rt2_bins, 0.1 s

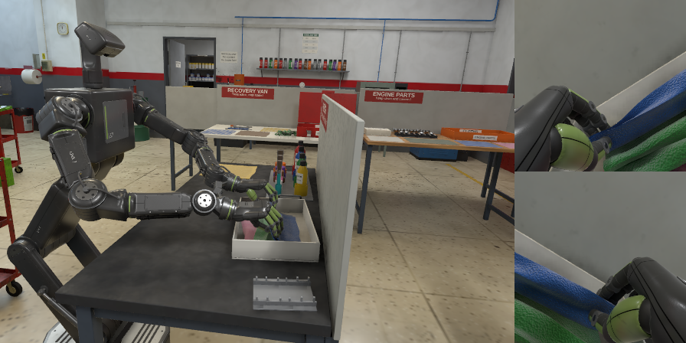R 709 -253 59, 59 16 -79, 79 8 61, 0, tips 16 42 122, 19 58 126, 4 57 125, -12 50 122, -27 52 110. L 677 -46 54, 61 -4 -79, -79 -9 -61, 2, tips 16 -44 122, 22 -60 126, 4 -60 125, -13 -55 122, -28 -56 109. Base. Camera 765 -1188 481, -12 96 -25, 99 13 4

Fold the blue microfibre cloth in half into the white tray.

0 129 128 127 128 130 128 255 128 128 128 128 128 128 128 128 128 128 128 128 128 128 128 127 128 127 127 130 129 255 128 128 128 128 128 128 128 128 128 128 128 128 128 128 128 128 128 128
